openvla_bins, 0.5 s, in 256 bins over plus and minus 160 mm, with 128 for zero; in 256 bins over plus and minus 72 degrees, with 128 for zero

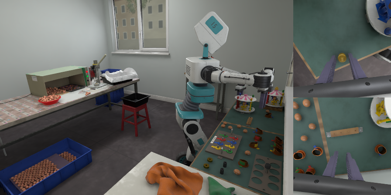R 859 66 1339, 4 95 32, 80 -23 56, 26. L 939 35 1827, 4 94 33, -80 23 -56, 40. Base. Camera 1448, -4 -94 -33

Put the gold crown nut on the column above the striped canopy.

128 128 128 128 128 128 51 128 130 128 128 128 128 0 128 128 128
